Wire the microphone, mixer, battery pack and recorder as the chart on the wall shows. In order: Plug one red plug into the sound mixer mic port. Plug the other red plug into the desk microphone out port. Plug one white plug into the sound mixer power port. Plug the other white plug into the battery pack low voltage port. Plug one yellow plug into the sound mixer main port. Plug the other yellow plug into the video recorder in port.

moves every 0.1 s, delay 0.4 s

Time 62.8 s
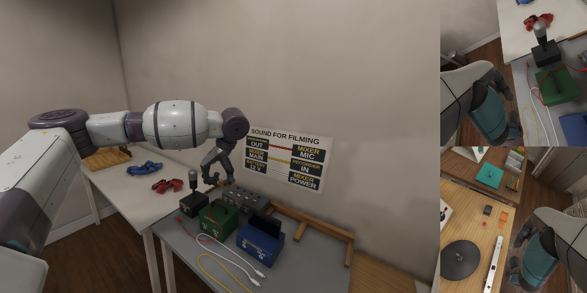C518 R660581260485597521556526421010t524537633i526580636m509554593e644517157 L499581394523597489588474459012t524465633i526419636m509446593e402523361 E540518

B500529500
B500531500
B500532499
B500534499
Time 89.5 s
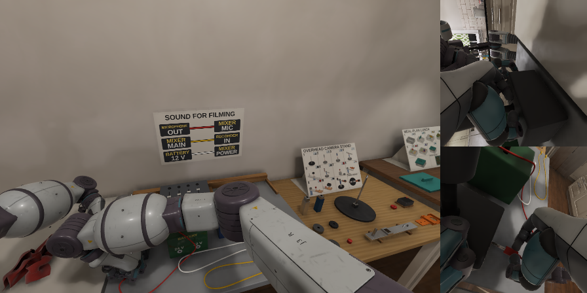C524 R421656340483598496598518510000t524542633i527570636m509556579e511578337 L407642373580557520476500597012t524465633i526419635m509446593e369568289 E486524

R502500500505496501500 L499508499
R502501500506495501500 L499509499t501500501
R502501500506495501500 L499510499i500498502
R501501501505495501500 L499512500
R501501501505496501500
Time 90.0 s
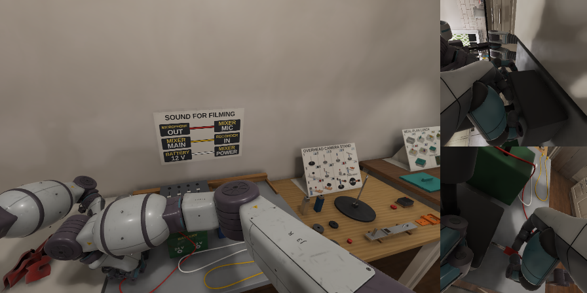C524 R422656341482598500597518514000t524542633i527570636m509556579e512577338 L407642373580557520476500597012t524465633i526419635m509446593e369568289 E486524

R502502501505496501500e505504501
R501501501504496501500 L499512499
R500501502502498500500
hold
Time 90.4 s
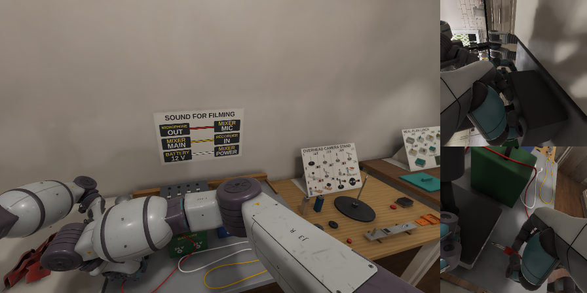C524 R422656341480598506596518522000t524542633i527570636m509556579e513575339 L407642374580557520476500597012t524464633i526419635m509446593e369568290 E486524

hold
Li500498502
hold
Lt502501500
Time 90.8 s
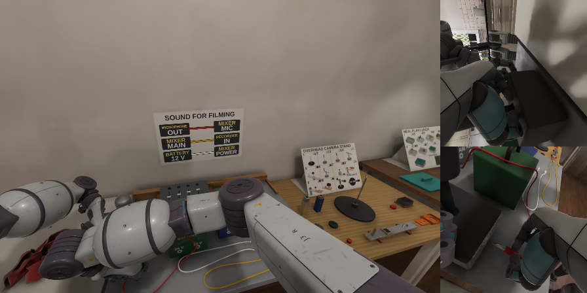C524 R423656341480597510595517527000t524542633i527570636m509556579e515576339 L406642374579557520476501597012t524464633i526419635m509446593e369568290 E486524

R498501503
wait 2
Li500497503
Lt502501501
Li499497503
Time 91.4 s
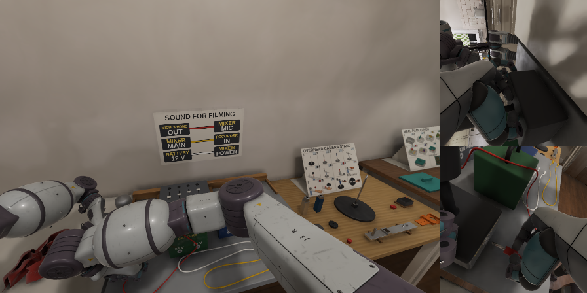C524 R423656341480597510595517526000t524542633i527570636m509556579e514576339 L407642374580557519476501597012t524465633i526419635m509446593e369568290 E486524

R498502504
R497502507
R497502507
R497502506 Li499496503
R498502505
R498501505
R498501505
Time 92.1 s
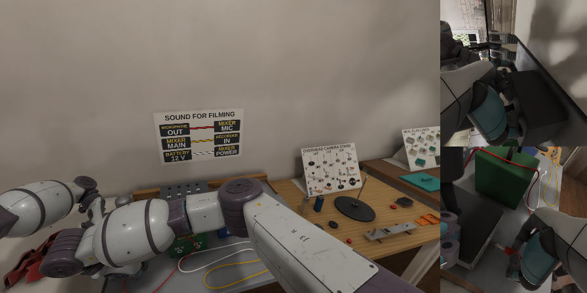C524 R422656343480597509595517526000t524542633i527570636m509556579e514576339 L407642374580557519476500597012t524465633i526419635m509446593e369568290 E486524

R498501504
R498501504501501500500
R498501504
R498502504
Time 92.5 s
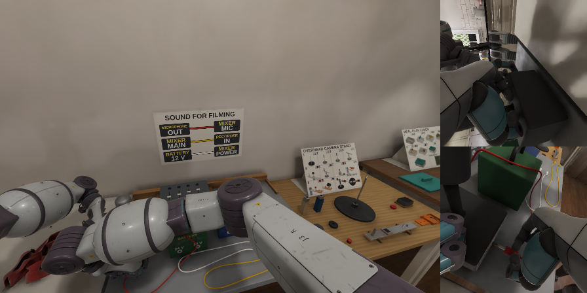C524 R422656344480597509595517526000t524542633i527570636m509556579e514576339 L407642374580557519476500597012t524465633i526419635m509446593e369568290 E486524

R498502504
hold
R499501503 Li499495503
hold
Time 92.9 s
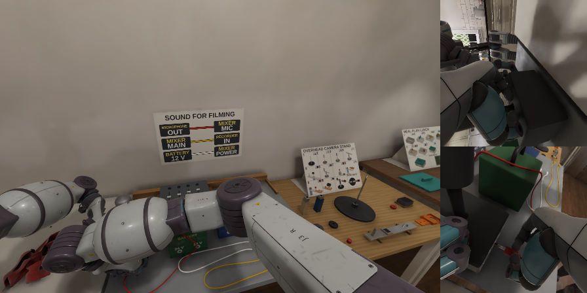C524 R422656345480597511595517526000t524542633i527570636m509556579e513576339 L407642374580557519476500597012t524465633i526419635m509446593e369568290 E486524

hold
R498502505t504517492i504483488
R498502507t504519491i504481487
R497501509
